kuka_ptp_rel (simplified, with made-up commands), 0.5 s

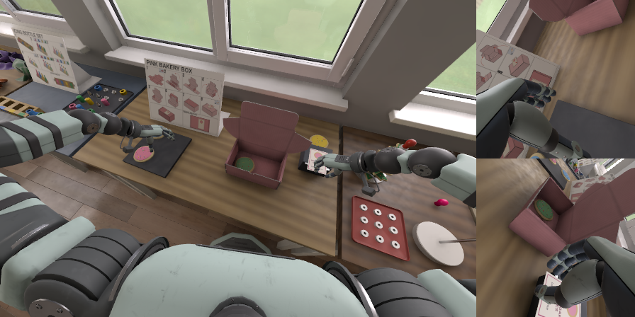R joints 139 71 26 117 31 -18 -106, 425 -270 131, 3 2 -100, 47 88 3, 26, tips 12 20 105, 18 58 105, 3 59 105, -11 59 102. L joints 138 66 16 96 21 -26 -98, 486 378 122, 0 -2 -100, -72 69 -2, 81, tips 13 11 103, 18 -89 104, 3 -90 105, -11 -90 102. Torso joints 683. Base. Head 7 58. Camera 122 9 662, 52 7 -85, 12 -99 0

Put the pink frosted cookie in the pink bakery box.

R: PTP_REL {A1 -0.04, A2 -0.05, A3 0.01, A4 -0.03, A5 -0.04, A6 -0.01, A7 0.02}
R: GRIP(26.6)
L: PTP_REL {A1 -7.34, A2 1.23, A3 -2.39, A4 -21.04, A5 -5.56, A6 -14.45, A7 -3.95}
